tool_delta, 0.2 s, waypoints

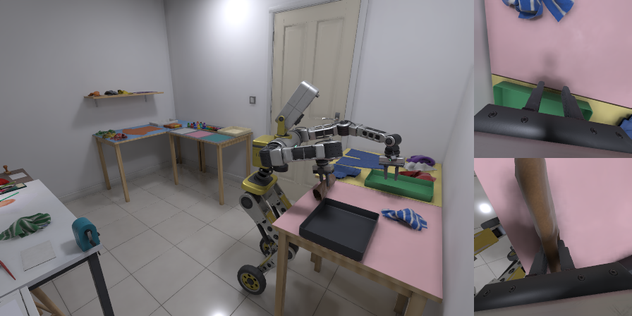R 515 622 1238, 19 97 -15, 74 -24 -63, 21. L 831 543 1148, 10 99 -9, -75 14 65, 35. Base. Camera 1429, -1 34 94, 100 2 0

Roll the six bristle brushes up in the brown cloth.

R500490509497500500498 L500500500 B500500500
